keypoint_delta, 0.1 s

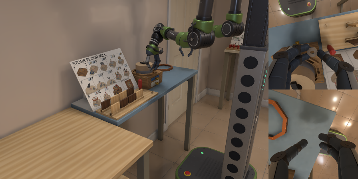R 405 425 1744, 0 100 0, 96 0 -26, 26, tips 0 -22 146, 12 20 147, -12 21 147. L 103 409 1355, 0 100 0, -81 0 -59, 14, tips 0 16 145, 12 -17 146, -12 -14 147. Base. Camera 1387, -1 38 92, 100 3 0

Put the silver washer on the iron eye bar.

R500500501495500500504501498t500499500i500500500m500501500 L487471577513499504485499494t500493498i500506498m500505498 B500500500
